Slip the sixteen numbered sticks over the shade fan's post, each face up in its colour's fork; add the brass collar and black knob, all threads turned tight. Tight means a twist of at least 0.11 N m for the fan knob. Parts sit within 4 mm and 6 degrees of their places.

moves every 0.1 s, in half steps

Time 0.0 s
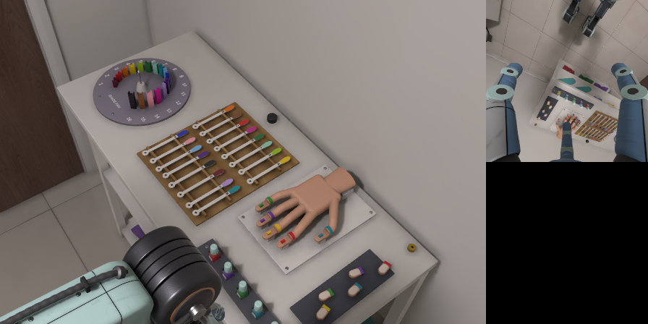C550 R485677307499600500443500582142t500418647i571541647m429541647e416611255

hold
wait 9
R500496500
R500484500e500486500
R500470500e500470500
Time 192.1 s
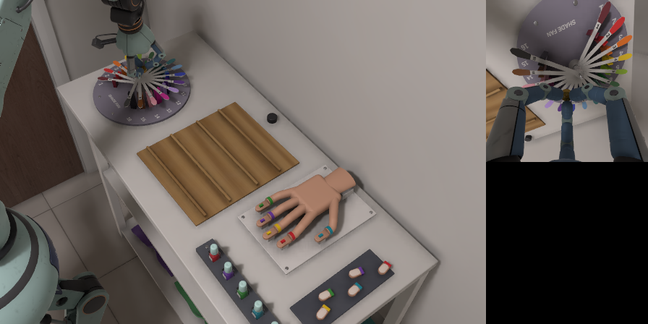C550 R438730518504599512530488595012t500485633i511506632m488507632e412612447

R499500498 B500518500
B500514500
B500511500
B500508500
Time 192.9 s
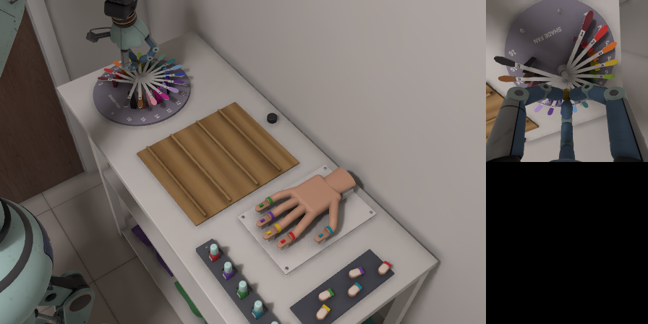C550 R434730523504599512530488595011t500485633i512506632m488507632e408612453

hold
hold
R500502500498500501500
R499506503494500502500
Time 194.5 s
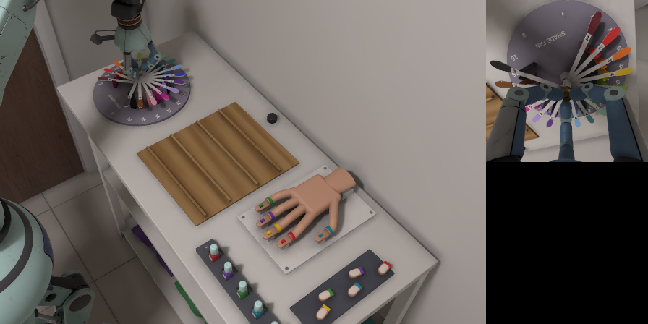C550 R434737524499600497530503595012t500486633i512506633m487506632e410621460

R500512500
R500510500t500503498m503499498
R500510500
hold
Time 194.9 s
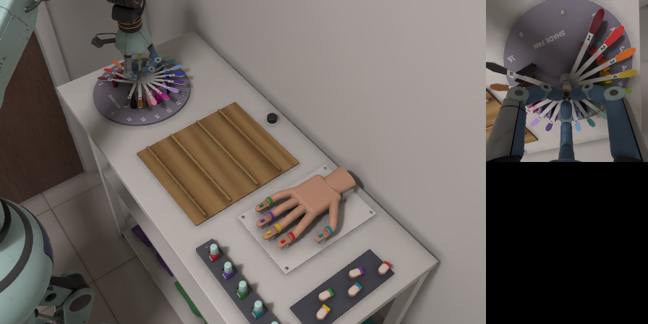C550 R433740524499600497530503595012t500486633i512506633m487506632e410623461

hold
hold
hold
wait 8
Rt500502499i498499499m501500500
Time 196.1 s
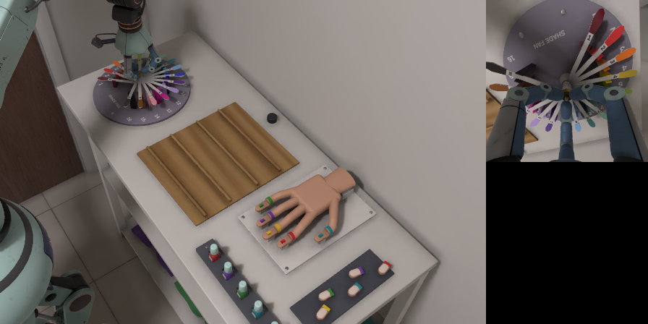C550 R434740524499600497530503595012t500486633i512506633m487506632e410623461

R500498500t500501500i499500500m501500500
R500496500t500498500i502501500m498501500
R500492500t500495500i504502500m496502500
R504476499t500489500i510506500m491505500
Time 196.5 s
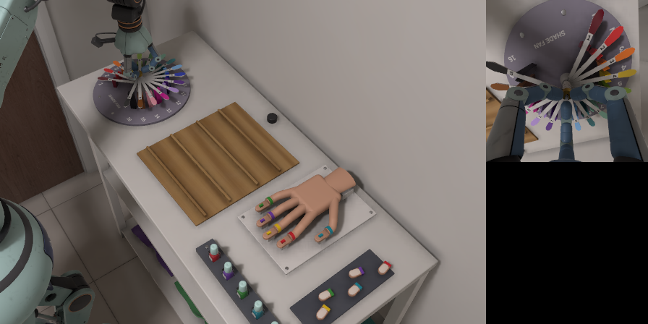C550 R434739524499600497530503595015t500484633i513507633m486507632e410622461

R517460494t500491500i508505500
R553462483500506500500m495504501
R591476470501512497500i502502500
R615490465503522497500
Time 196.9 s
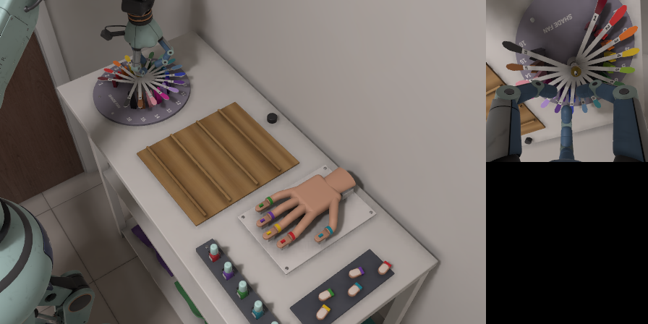C550 R444732520500600498534502594032t500475633i521512633m479512633e414620457

R620498461503530497500
R622504460504536494500
R622504460506540492500
R624504460506542494500
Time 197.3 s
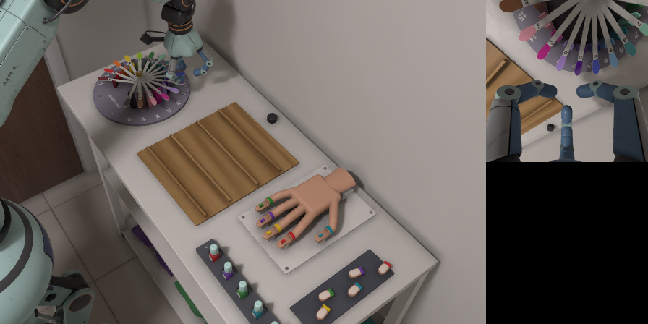C550 R471732512503600501557497582033t500475633i521512633m479512633e425623452

R624502460506540494500
R624504460506538494500
R624504460507534496500
R624504460505524496500
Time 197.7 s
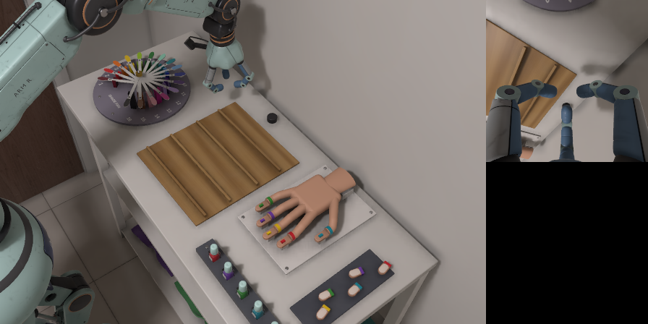C550 R497733504507600505577492563033t500475633i521512633m479512633e437631447

R620508461503512497500
R607532465501506497500
R584554473
R549564484
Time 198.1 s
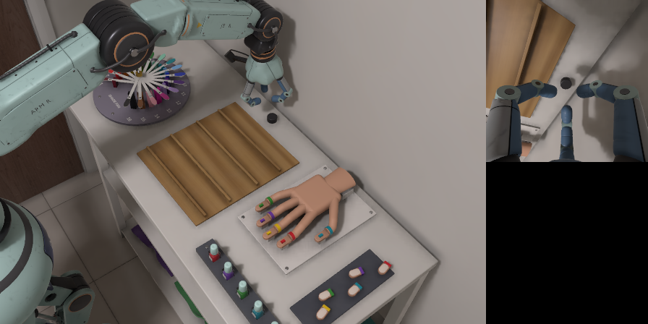C550 R520739496508600505581491557033t500475633i521512633m479512633e449650444

R518556496
R503534501
hold
hold
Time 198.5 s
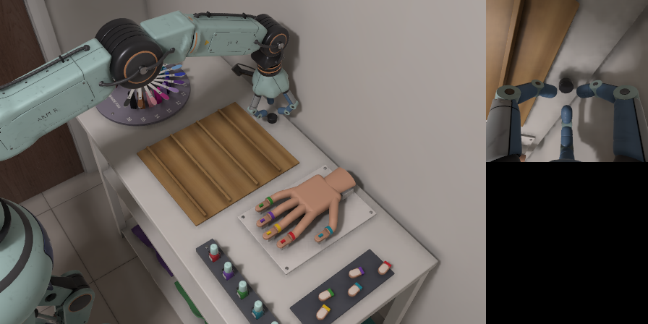C550 R523747496508600505581490558033t500475633i521512633m479512633e450657444

hold
R501502502
R501508502
R500512500
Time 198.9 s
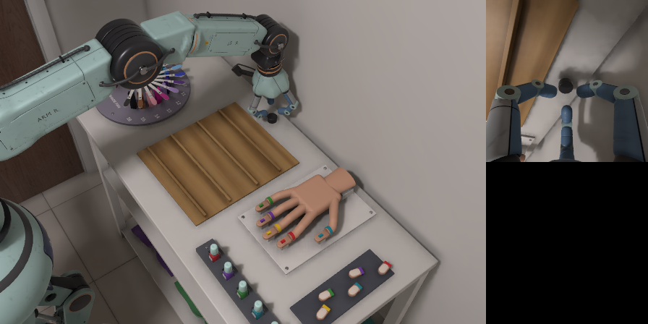C550 R523747496508599505581490558033t500475633i521512633m479512633e450658444

R500512500
R500512500
R501510502
R501510502
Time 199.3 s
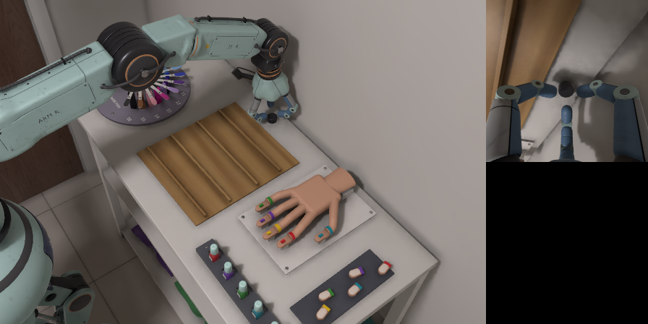C550 R523750496508599505581490558033t500475633i521512633m479512633e451660444

R500510500
R500510500
R500510500
R500510500
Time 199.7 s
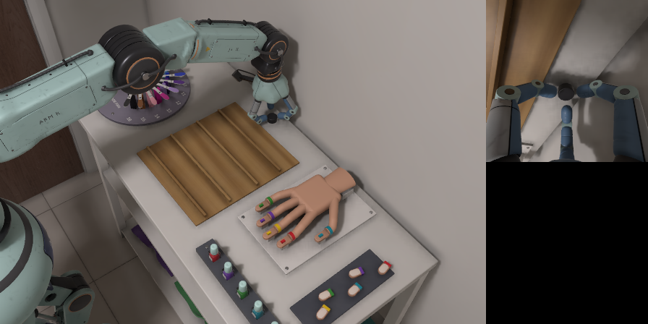C550 R523752496508599505581490558033t500475633i521512633m479512633e451661444

R500510500
R500508500
R500506500
hold
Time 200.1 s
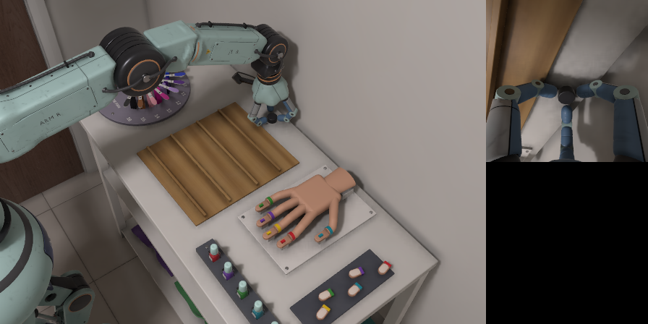C550 R523754496508599505581490558033t500475633i521512633m479512633e451663445

hold
hold
Rt500506500i495497500m505497500
hold
Rt500506500m505497500
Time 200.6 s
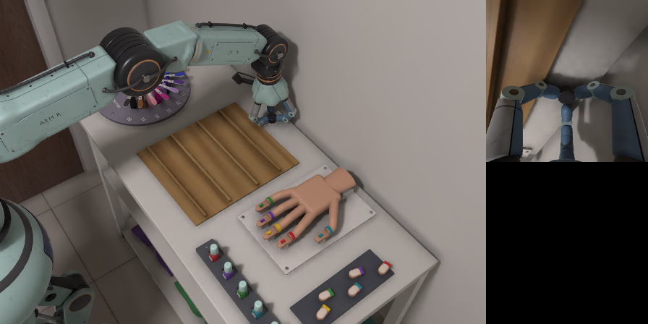C550 R523754496508599505581490558024t500480633i518510633m483510633e451663445

Rt500504500i495497500m505497500
Rt500499499i498499499m502499499
Rt500501498i496498497m505498497
Rt500502497i495498496m505497495
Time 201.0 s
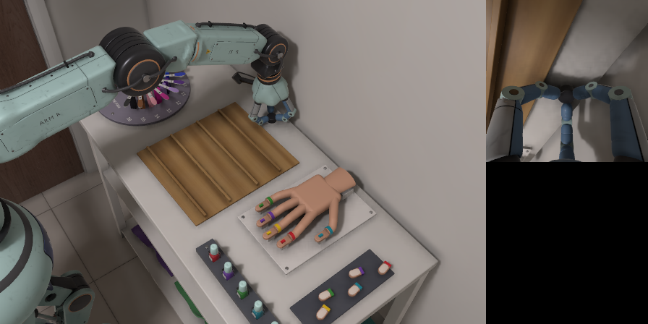C550 R523754496509599506581490558022t500480632i516509633m484509633e451662445

Rt500502498i497498497m504498497
R500488500
R500460500t500501500i497499499m503498498
R498424501
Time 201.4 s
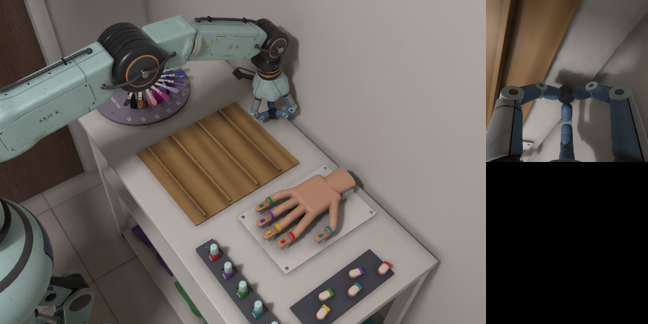C550 R523748496508599506581490558022t500480632i516509632m484509633e451660444

R494394500
R470394510498488501500
R424430525496462501500
R390468538494440500500
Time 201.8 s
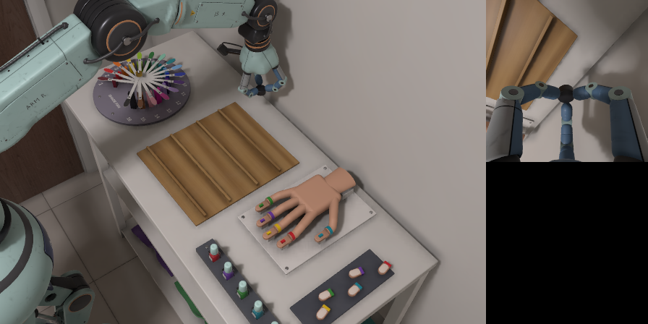C550 R512730500508600506569491572022t500480632i516509633m484509632e445641444

R383488540491424499500t500502499i498497498
R388498536491416499500m503498498
R395500534492414501500i497497498
R401500532492414502500t500503499m504497498
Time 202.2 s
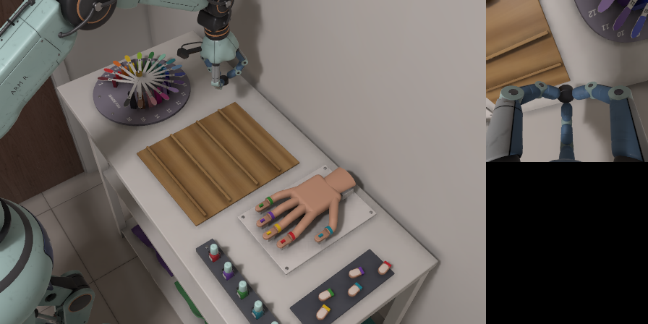C550 R488729507506600504515495599022t500480632i516508632m484509632e433627448

R406500533492414502500
R406500533494412502500t500503498
R404500533494412502500
R402500534494414502500
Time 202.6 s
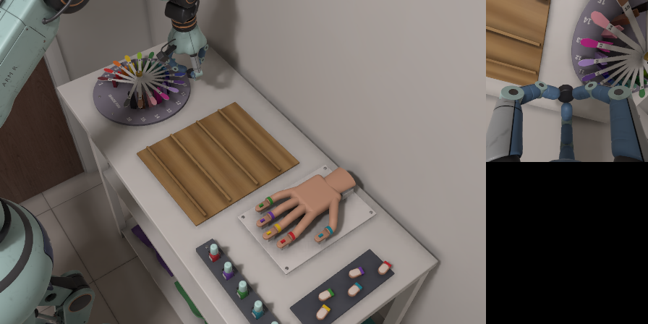C550 R467729514503600502451500587022t500480632i516509633m484509633e424622451

R397500533494414502500
R390500536497418503500
R380500539497422503500
R388500536497440503500
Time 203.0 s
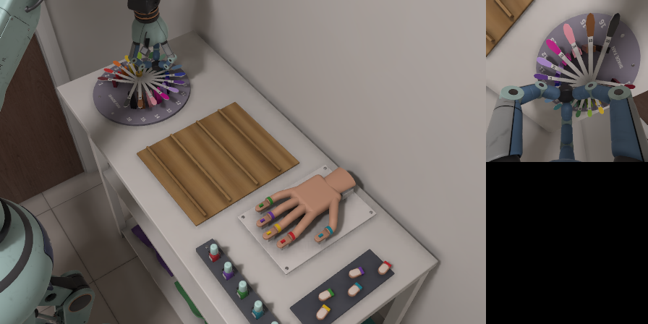C550 R443729522501600500411501545022t500480632i516509633m484509633e414618455

R413500530499468503500
R444500520
R475500508
hold
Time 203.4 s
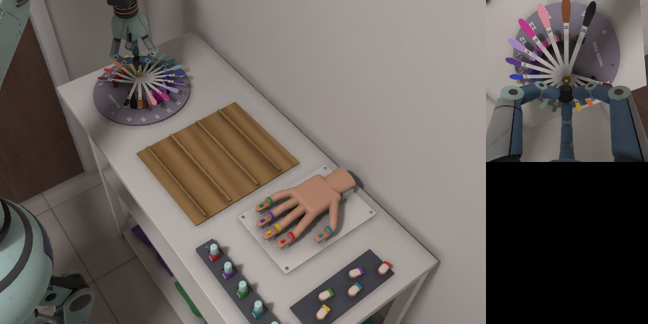C550 R433729525500600500407500538022t500480632i516509633m484509633e408617458

hold
hold
hold
R500502500
R499506498
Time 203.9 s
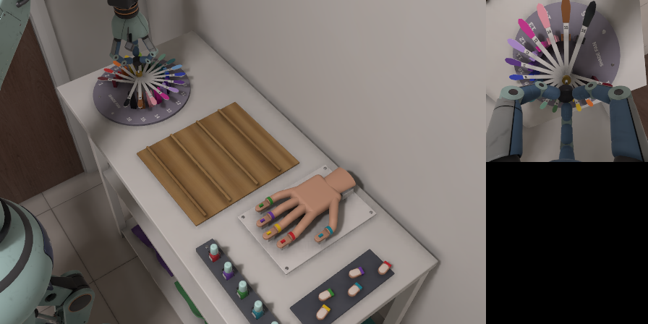C550 R433730525500600500407500538022t500480632i516509633m484509633e408617458

R499510496
R501510496
R501510496m503496498
R499510496
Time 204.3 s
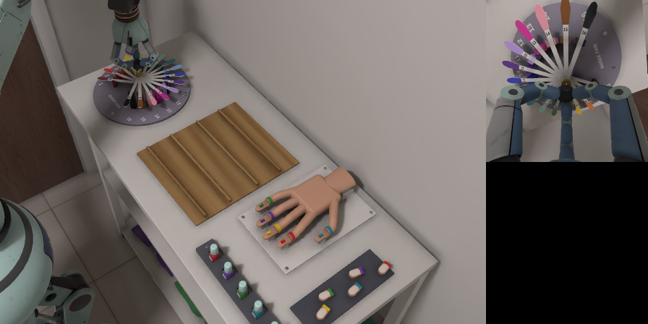C550 R433732524500600500407500538021t500480632i516508632m484508633e409618458

R499510498
R500510500t500502499i498498498m503497497
R500510500t500503499i496499498m505499497
R500510500i497499499m504500499
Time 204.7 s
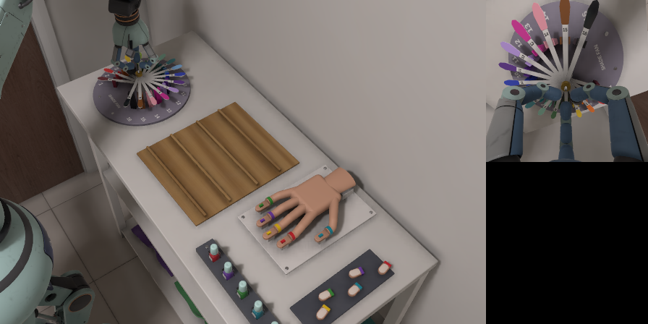C550 R433734524500600500407500538014t500483631i513507630m488506630e409619459

R500510500t500503502i497499502m503500502
Rt500503502
Rt500504501i498499502m502499502
R500500500t500505501i496498501m504498501
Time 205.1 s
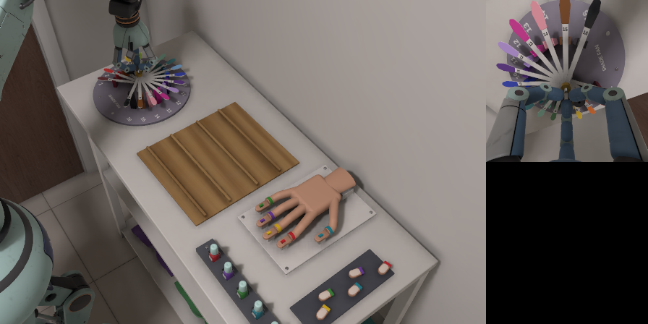C550 R433735524500600500407500538008t500487632i510506633m490505632e409619459

Rt500505500i496498500m504498500
Rt500505500i495497500m505498500
Rt500503500i498499500m502499500
R494500506500490500500t500487501i512507500m487508500
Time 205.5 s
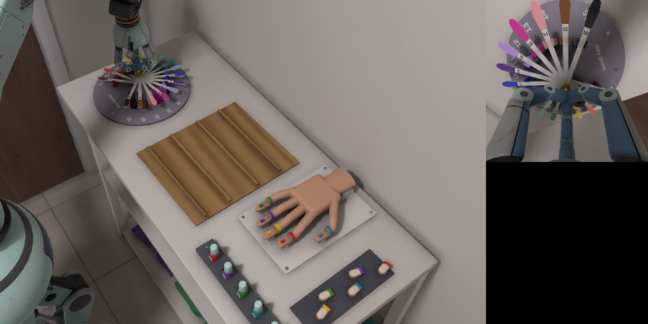C550 R433735524500600500407500537001t500491633i507504634m493504633e409619459

R485498518500476500500t500485501i514508499m485509499
R477498526500464500500t500486500
R476498529500454500500t500494499
R476502529500450500500i503502500m498501500
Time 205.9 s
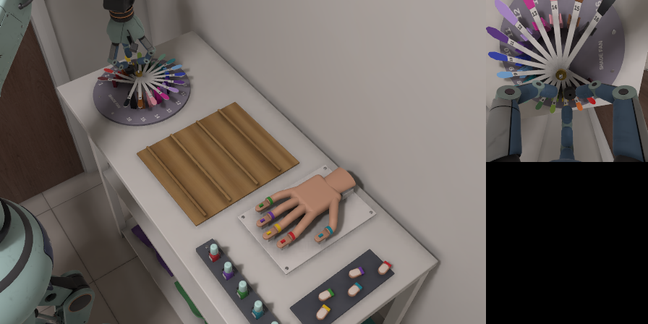C550 R428735530500600500400500509032t500476633i520512633m479512632e407621462

R478506528500454500500
R483514525502468499500
R488524514502484499500
R494522506500494500500
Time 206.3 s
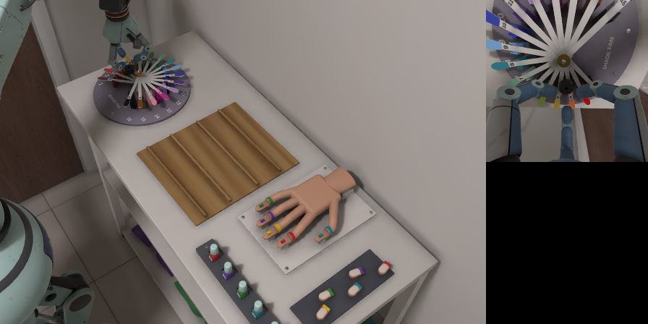C550 R425738534500600500401500488033t500475633i521512633m479512632e405625465

R499510503
hold
R500500500
hold
R500504500
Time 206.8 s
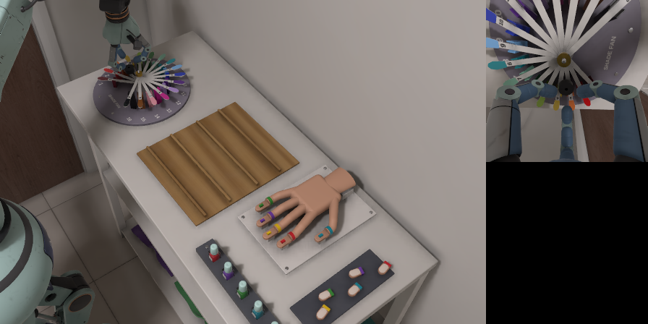C550 R425739534500600500401500488033t500475633i521512633m479512632e405626466

R500508500
R500510500
R503510501
R503512501
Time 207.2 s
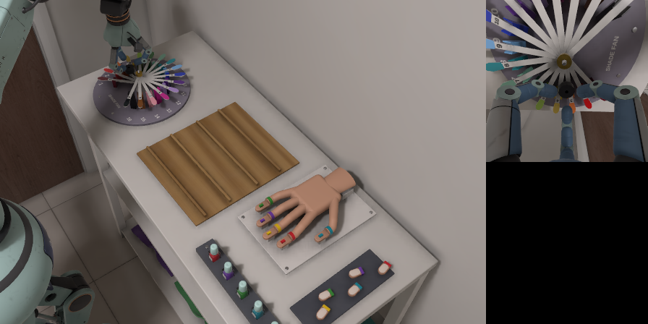C550 R425741534500600500401500488033t500475633i521512633m479512632e405627466

R501512502
R500510500
R500510500
R500510500
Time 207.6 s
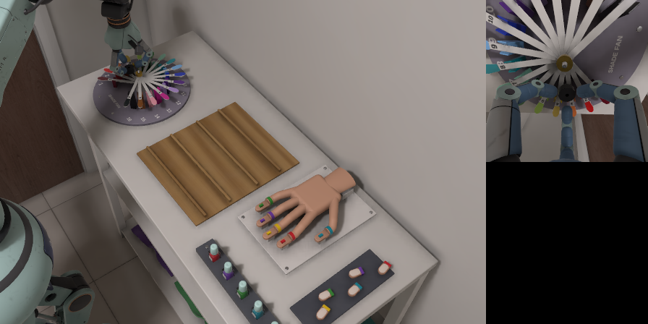C550 R425744534500600500401500488033t500475633i521512633m479512632e406629467

R500510500
R500508500
R500508500
R500506500
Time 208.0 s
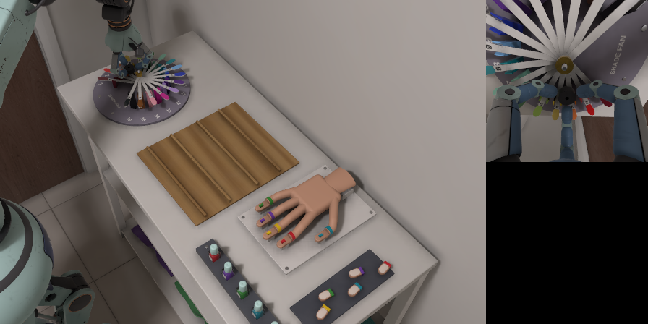C550 R425745534500600500401500488033t500475633i521512633m479512632e406630468

hold
hold
R500500500t500505500i497498500m503498500
Rt500506500i496497500m504498500
Rt500506500i496497500m504498500
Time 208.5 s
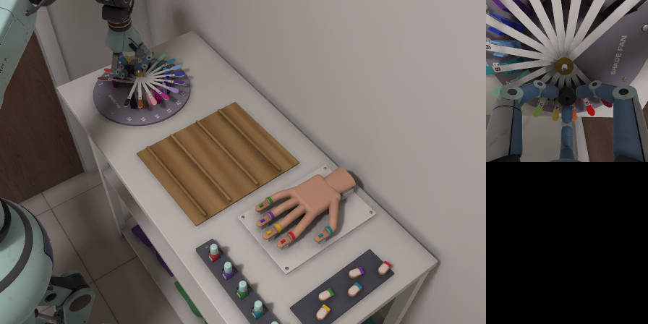C550 R425746534500600500401500488028t500479633i519511633m481511632e406630468

Rt500504500i495497500m504498500
Rt500498500i499500500m502499500
Rt500500498i497499498m503498498
R500500500t500502497i495497496m504497497
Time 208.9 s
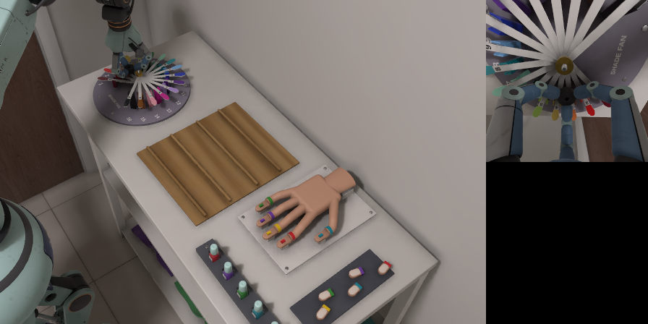C550 R425746534500600500401500488024t500480632i517510633m483510633e406630468

R500482500
R500456500t500503499i496498498m504498498
R509434489500504500500
R520422472498508501500
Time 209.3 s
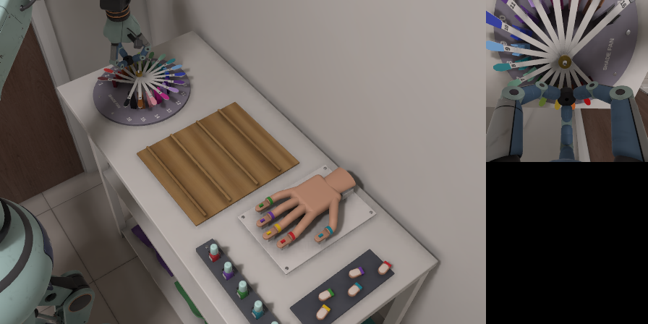C550 R426735533500600500400500490023t500480632i517510632m483509632e405625465

R532442456496524506500
R539478445491542511500i495498498
R543498446485552513500t500502499i496498498
R539502452485552511500i497498499m503499499
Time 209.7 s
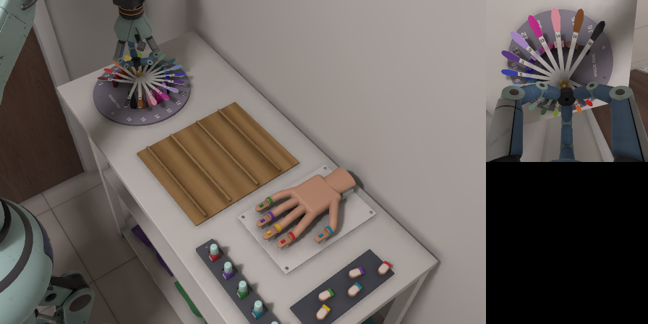C550 R433730523493600495402494516023t500481632i517510632m483509632e410619458

R534504455482554510500
R531502459482552510500
R529502461482552508500
R530502463479552507500
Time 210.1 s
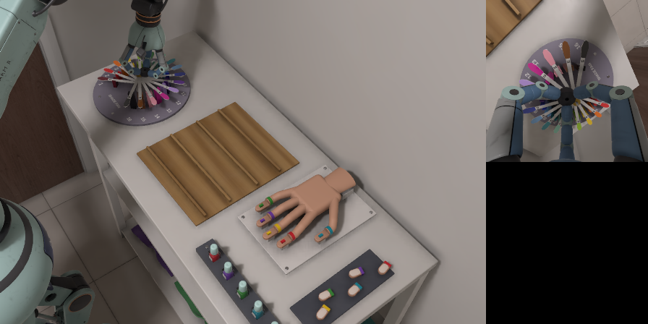C550 R441730512481597486419493558023t500481632i517509633m483510632e417622457

R528502464477552506500
R529502465477552506500i496498498m504498498
R527502466476552504500
R527504466475550502500i495498497
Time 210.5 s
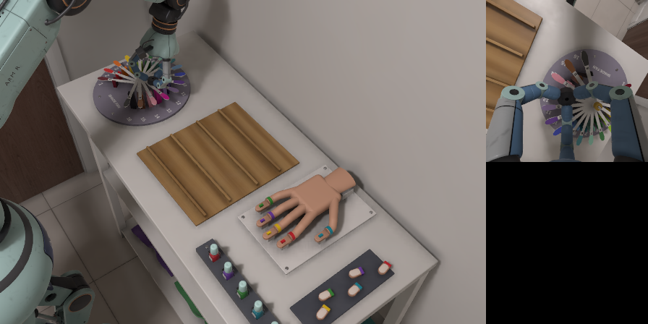C550 R446730505471593478448504585023t500480632i517509633m483510632e423626456

R527502466473548502500
R526504464472548503500
R527502466470548499500
R527502466468548498500t500503499m505498498
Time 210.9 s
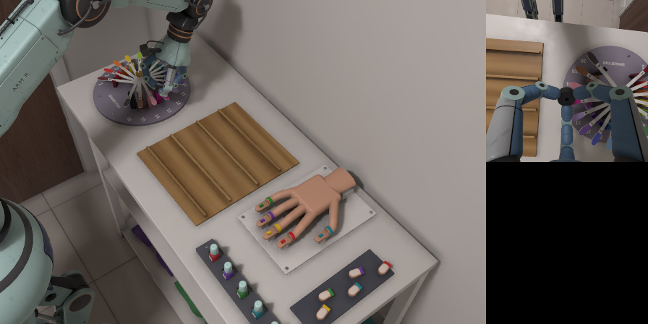C550 R452731497462588471482523595023t500480632i517510632m483510632e429632455

R526502464468548498500
R528504464468546498500
R528504464465544497500t500502499i497499499m503499499
R528504462463544495500
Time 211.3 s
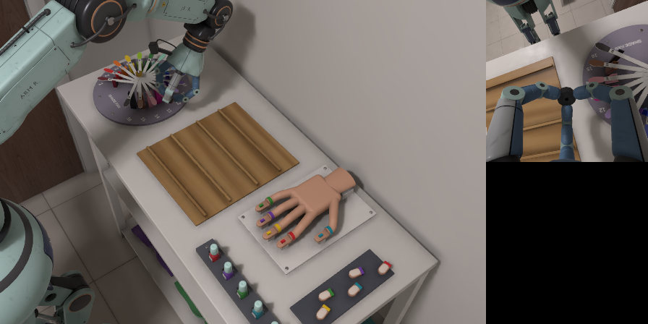C550 R457731489453581464514547587023t500481633i517510633m483510633e435639454

R529504459463542495500m503499498
R533506458462542493500
R534512457462540493500
R533522453460540492500
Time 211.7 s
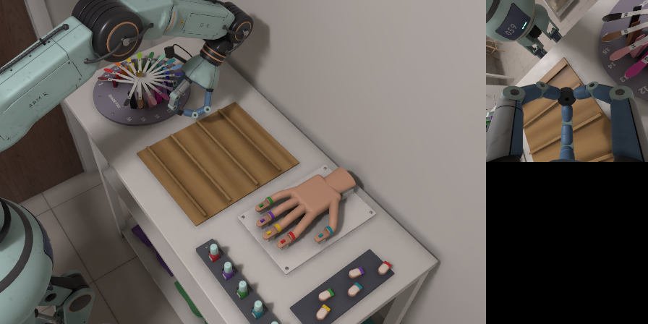C550 R464733479444572459541567562023t500481633i517510633m483510632e441648452

R535540451462534493500
R536556448468528493500
R532560456479516494500
R521554468
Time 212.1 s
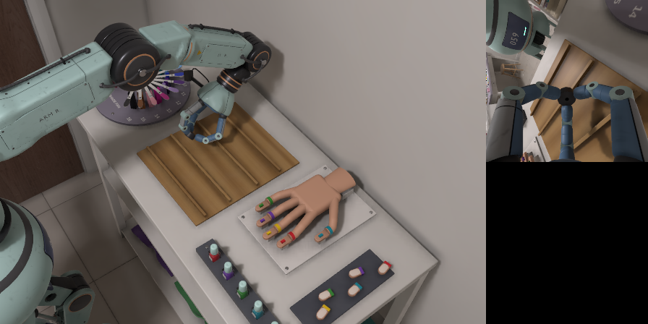C550 R471744470440566455553575539023t500481633i517510633m483510632e448663449

R510534486500500500500
R504516494
hold
hold
hold
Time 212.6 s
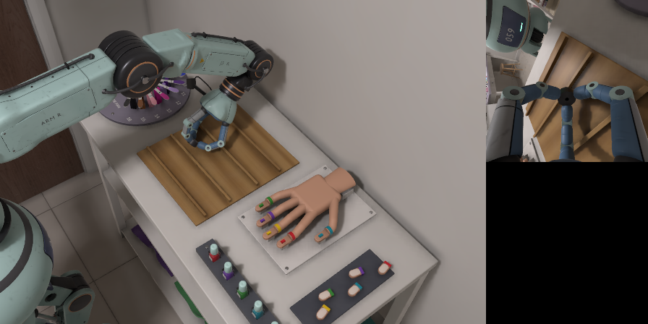C550 R472747468440566455553575539023t500481633i517510633m483510632e449667448

R497500499
R495502497
R492504496
R492506496
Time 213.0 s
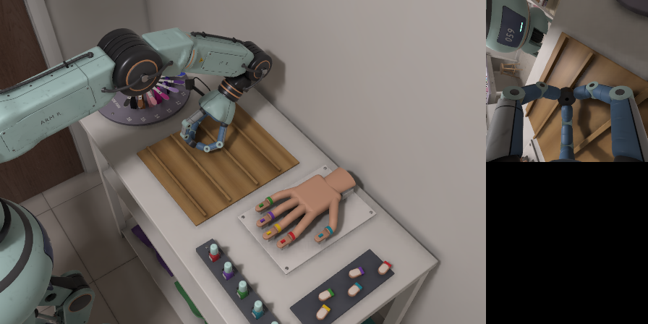C550 R471748468440566455553575539023t500481633i517510633m483510632e449665448

R494506496
R494504494
R494504494
R494506496
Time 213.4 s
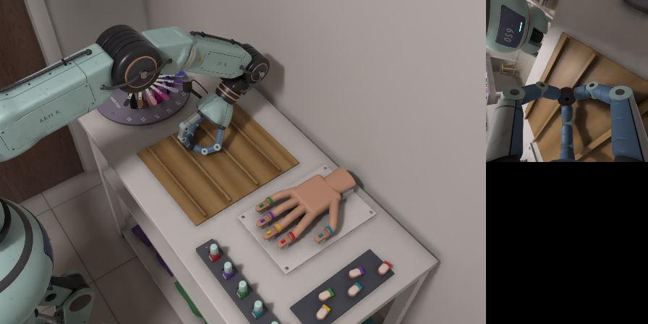C550 R470749466440566455553575540023t500481633i517510633m483510632e449663448

R495504497
R497504499
hold
R500504500
